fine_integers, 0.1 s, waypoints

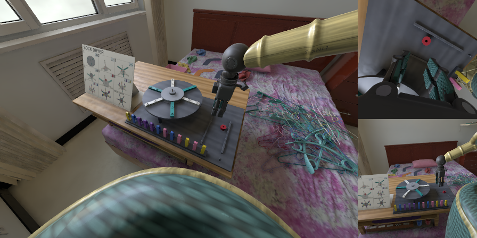R 564 10 124, 0 0 -100, -100 -9 0, 46. Camera 122 29 523, 60 25 -76, 38 -93 0
56407,963,12415,-23180,21183,35,4567

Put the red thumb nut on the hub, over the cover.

55504,-3912,8709,-23199,21216,-2,4569
